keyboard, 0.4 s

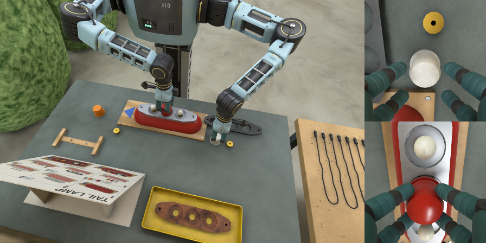R -62 633 472, 0 100 0, 21 0 98, 22, tips 19 -19 130, 19 19 130, -19 18 130, -19 -20 131. L 161 684 367, 0 100 0, -21 0 -98, 40, tips 19 28 131, 19 -28 131, -19 -27 131, -19 28 131. Base. Camera 1570, 1 85 53, 100 -1 0

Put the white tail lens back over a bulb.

R> f3 x15 L> f13 w1
